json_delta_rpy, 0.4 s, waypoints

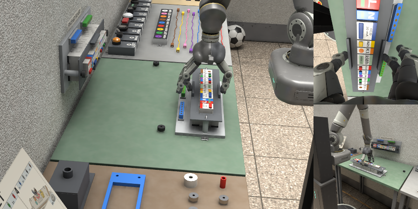R 365 -112 83, 0 0 -100, 100 1 0, 95, tips 0 -61 176, 30 94 176, 0 57 178, -30 94 176. Camera 417 1530 837, 7 -89 -45, -100 -9 4

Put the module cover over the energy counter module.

{"arm": {"position": {"x": 0.0, "y": 0.1, "z": 1.4}, "rotation": {"roll": 0.0, "pitch": 0.1, "yaw": 0.0}, "grip": 0.73, "thumb": {"thumb_x": 0.0, "thumb_y": -8.6, "thumb_z": 0.9}, "index": {"index_x": 0.0, "index_y": 9.0, "index_z": -4.0}, "middle": {"middle_x": 0.0, "middle_y": 9.7, "middle_z": 0.1}, "ring": {"ring_x": 0.0, "ring_y": 9.0, "ring_z": -4.0}}}
